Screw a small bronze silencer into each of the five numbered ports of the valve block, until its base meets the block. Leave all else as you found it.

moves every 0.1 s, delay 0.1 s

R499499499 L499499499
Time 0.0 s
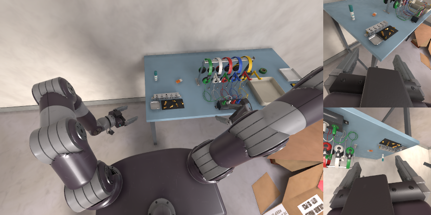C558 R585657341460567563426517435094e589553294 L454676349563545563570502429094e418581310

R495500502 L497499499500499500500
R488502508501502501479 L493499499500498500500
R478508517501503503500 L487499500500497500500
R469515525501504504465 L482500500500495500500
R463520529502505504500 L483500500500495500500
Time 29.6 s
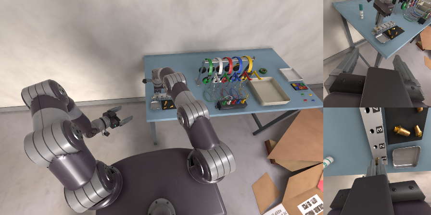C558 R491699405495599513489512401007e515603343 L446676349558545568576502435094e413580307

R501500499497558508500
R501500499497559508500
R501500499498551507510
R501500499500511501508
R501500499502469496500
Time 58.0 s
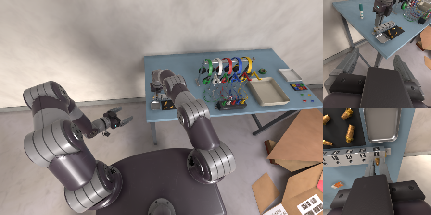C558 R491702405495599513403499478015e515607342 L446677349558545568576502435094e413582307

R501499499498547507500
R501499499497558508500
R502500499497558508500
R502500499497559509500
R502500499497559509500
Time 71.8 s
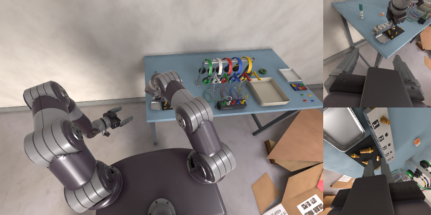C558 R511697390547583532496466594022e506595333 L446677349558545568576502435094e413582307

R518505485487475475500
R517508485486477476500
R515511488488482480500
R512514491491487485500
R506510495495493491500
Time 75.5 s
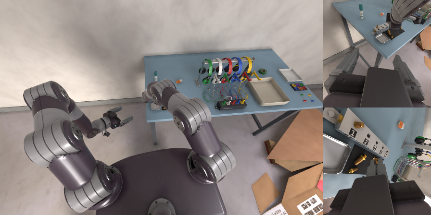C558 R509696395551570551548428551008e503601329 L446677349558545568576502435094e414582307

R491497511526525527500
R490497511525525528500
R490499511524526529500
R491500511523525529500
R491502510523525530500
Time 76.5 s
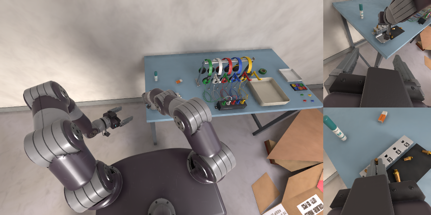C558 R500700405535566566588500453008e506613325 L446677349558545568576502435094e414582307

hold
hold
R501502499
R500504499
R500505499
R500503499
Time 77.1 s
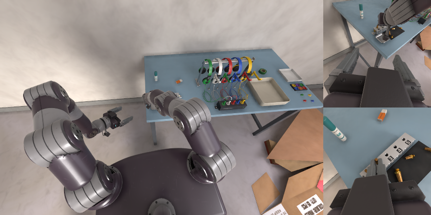C558 R500702405535566566588500453008e506614325 L446677349558545568576502435094e413582307

R501503499
R501502499
hold
R501500499
hold
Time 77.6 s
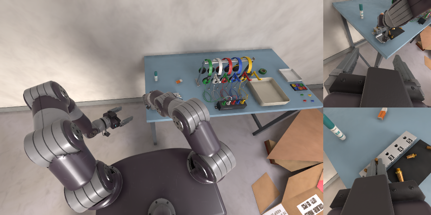C558 R500703405535566566588500453008e506615325 L446677349558545568576502435094e414582307

hold
R501500499499500500522
hold
R501500499500500500500
hold
R501498500497498499500
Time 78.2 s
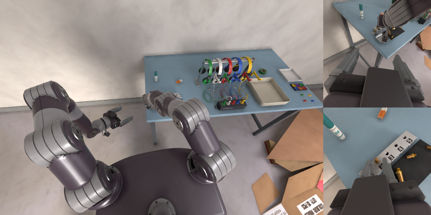C558 R500703405535566566588499453030e506615325 L446677349558545568576502435094e414582307

R501498501490493498500
R502497501484487496500
R502497502480483496500
R502497502479481497500
R502497501480481498500
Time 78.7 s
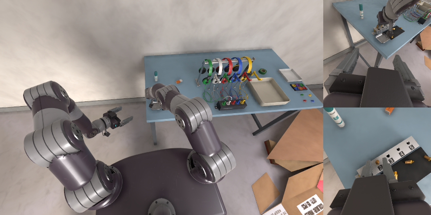C558 R500702406526581552596484478030e508606332 L446677349558545568576502435094e413582307

R502497500482481498500
R501497500484481499500
R501498500485483500500
R502497500487484501500
R502498499488484501500
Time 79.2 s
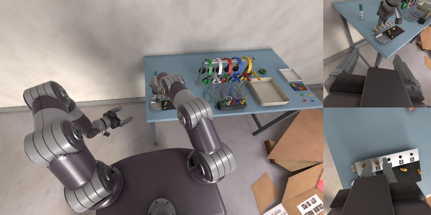C558 R500702406515592535597480511030e512601338 L446677349558545568576502435094e413582307

R501497499488483502500
R501497498487481503500
R501497499486479504500
R501498498488481504500
R500498498491485504500
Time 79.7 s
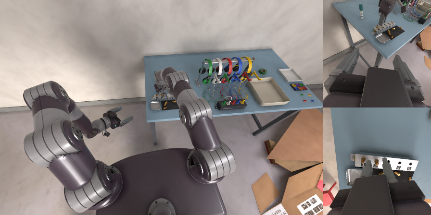C558 R500701406501599514587492548030e518603343 L446677349558545568576502435094e413582306

R500498498495491503500
hold
hold
R501499499500500500500
hold
hold
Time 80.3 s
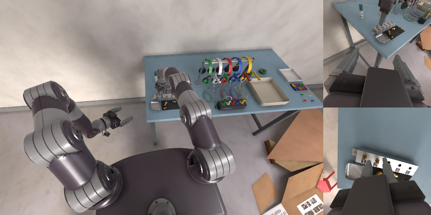C558 R500700406497600509583497556030e519605344 L446677349558545568576502435094e413582307

R501500499499522502470
R501501499499545505500
R501501499499556506500
R501500499498557506500
R501500499498556506500
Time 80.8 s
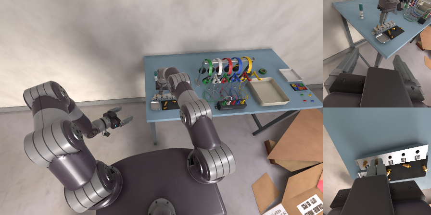C558 R500701406497599510600503497007e519605345 L446677349558545568576502435094e414582307

R501501499498556506500
R501501499498556506500
R501501499499556506500
R501501499499557506500
R501501499499557506500
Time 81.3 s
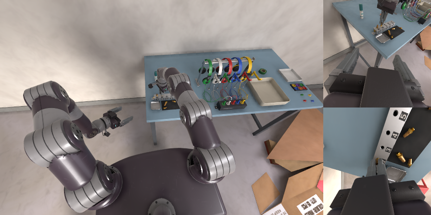C558 R500701406498600509539509409007e519606345 L446677349558545568576502435094e414582307

R501501499499556506500
R501501499499556506500
R502501499499556506500
R502501499499556506500
R502501499498556506500
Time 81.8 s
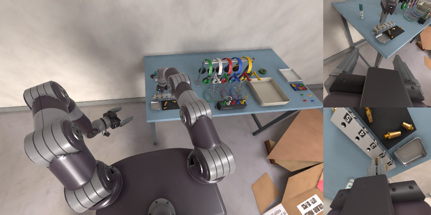C558 R500701406497600509442506419007e520606345 L446677349558545568576502435094e414582307

R501501499498548505510
R501501499500510501507
R501500499501468496500
R501498499502446494500
R501499498502441494500
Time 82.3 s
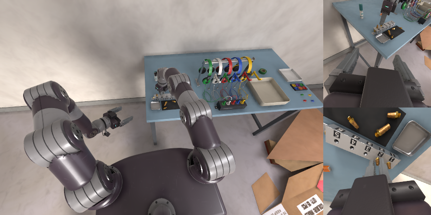C558 R500701406497600509436505423014e519606344 L446677349558545568576502435094e413582306

R501499498502441494500
R501499499502441494500
R500499499502441495500
R500499499501442495500
R501499499502442494500
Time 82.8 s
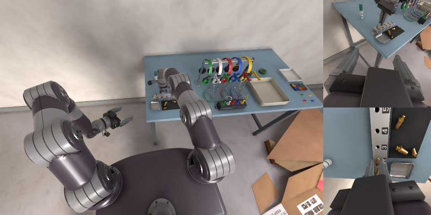C558 R500701406497600509547509412014e519606344 L446677349558545568576502435094e413582306

R501499499502442494500
R501499499502441494500
R501498499502441494500
R501499499502441494500
R500499499501442494500
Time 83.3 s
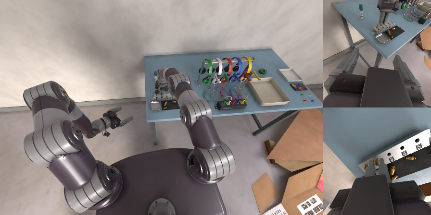C558 R500701406497599510600503499014e519606344 L446677349558545568576502435094e413582306

R500499499501442494500
R501499499502442494500
R501499498502441494500
R501499498502441494500
R501499499502442494500
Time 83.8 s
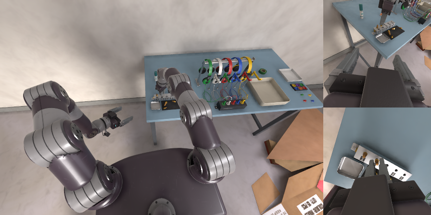C558 R500701406497600509549493587014e519606344 L446677349558545568576502435094e413582306

R501499499502442494500
R501499499502441494500
R500499499502442494500
R500499499502441494500
R500499499502441494500
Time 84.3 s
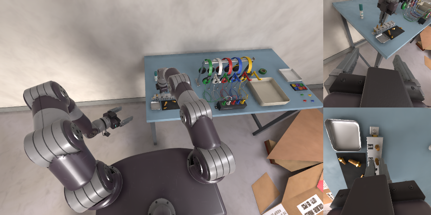C558 R500701406497600509447491584014e519606344 L446677349558545568576502435094e413582306

R501499499502442494500
R501499499502442494500
R501498499502441494500
R501498499501445495500
R501499499501465497500
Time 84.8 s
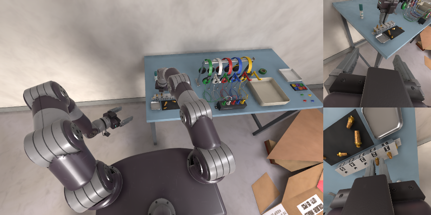C558 R500701406498600509400497505014e519606344 L446677349558545568576502435094e413582306

hold
R501499499500498500500
hold
hold
R500499499500524502486
